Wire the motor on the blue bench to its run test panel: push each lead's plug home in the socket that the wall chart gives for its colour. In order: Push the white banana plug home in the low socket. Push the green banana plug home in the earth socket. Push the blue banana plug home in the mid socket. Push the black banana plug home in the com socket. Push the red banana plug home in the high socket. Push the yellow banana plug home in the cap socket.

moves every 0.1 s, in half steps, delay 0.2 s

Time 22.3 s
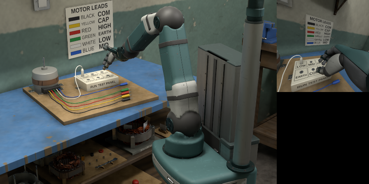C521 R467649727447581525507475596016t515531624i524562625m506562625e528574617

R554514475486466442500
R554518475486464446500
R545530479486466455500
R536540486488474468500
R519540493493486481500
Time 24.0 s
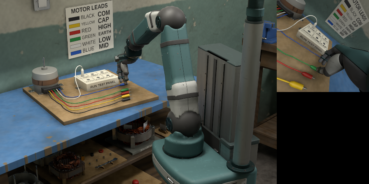C521 R486665718503600501459500591016t515531624i524562625m506562625e530574618

R500530500
R500516500
hold
Rt500505500i500496500m500496500
hold
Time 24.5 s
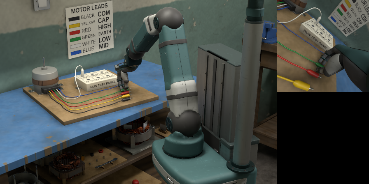C521 R486673717503600501459500591016t515531624i524562625m506562625e528575622

Ri500496500m500496500
Rt500507499i500496500m500495500
Rt500502499i500496500m500501500
Ri500495500m500501500
Rt500507498i499498499m500497499
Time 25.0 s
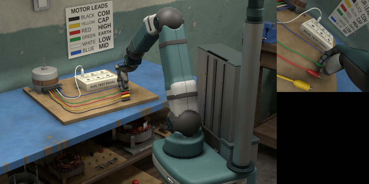C521 R486673717503600501459500591011t515532625i524558625m506559625e528575622

Rt502518495i498495498m499492497
Rt503527491i497491496m499488495
Rt503528489i498488495m499488494
Rm499487494
hold
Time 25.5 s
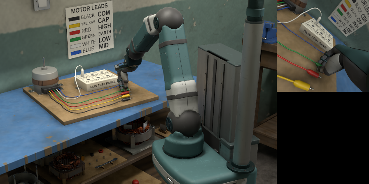C521 R486673717503600501459500591007t515535624i523556625m506558625e528576622

hold
R500488500502506504500i497488495
R502470499502510508500
R502444499505514513500
R500428500506518517500
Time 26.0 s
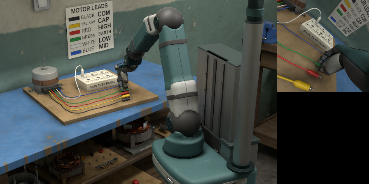C521 R486673717501600501460499592006t515535624i524556625m505557625e529575621

R490422503508526529500
R479430506510534542500
R463454510510536551500
R451478514511534557500
R445492515511532562500
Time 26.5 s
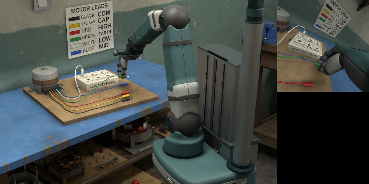C521 R483655718480597510482487597006t515535624i524556625m505557625e533572611

R446494514509528565500
R444496513507524566500
R444498513505520567500
R443498516504518570500
R445500515501514572500
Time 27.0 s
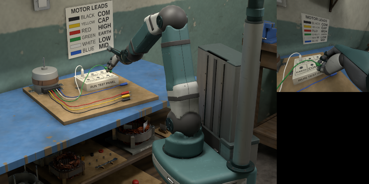C521 R468650723437572528520480596006t515535624i524556625m505557625e530573614

R443500516500508570500
R443502516499504568500
R453520513498502557500
R465536511498500544500
R480540506499500525500
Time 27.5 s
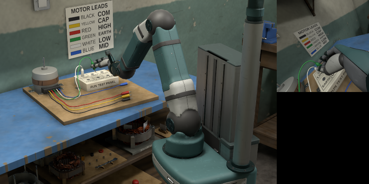C521 R452648727410522537538499593006t515535624i524556625m505557625e521579626

R492532502
R500518500501500502500
R500508500
Ri497487494
hold
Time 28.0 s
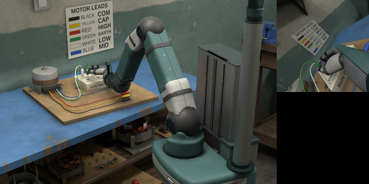C521 R447656728407503536537508593006t515535624i524556625m505557625e514586635

hold
R502504499498500501500
R503508501496500500500
R503510501
R500508500
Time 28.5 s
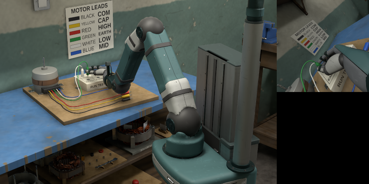C521 R447656728407503536536508593006t515535624i524555625m505557625e513587636

R500508500
R500508500
R500514500
R500518500
R500516500500500500500
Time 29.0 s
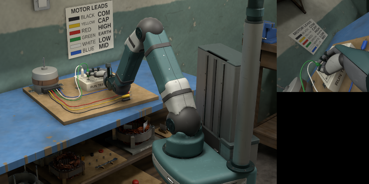C521 R447658729407503537537509593006t515535624i524555625m505557625e513587636

hold
R499506498
hold
hold
R500502500t501519493i497490496m500490495
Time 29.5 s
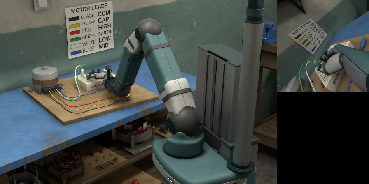C521 R447661729407503537537509593006t515535624i524556625m505557625e512589638

R500500500500500500500t500507498i499497499m500497499
R500496500502500499500t500499500i500501500m500501500
R499490498504500498500t500497500i501503500m499503500
R496480497507500496500t500496500i501505500m499505500
R494476496509498495500t501496500i500506500m500506500
R495480498509498495500t500498500m501503500
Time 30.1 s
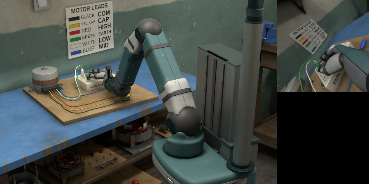C521 R447660729407503537537507593010t515533625i524557625m505559626e512589638

R496484497507500496500
hold
hold
hold
Rt500507500i499495500m500495500
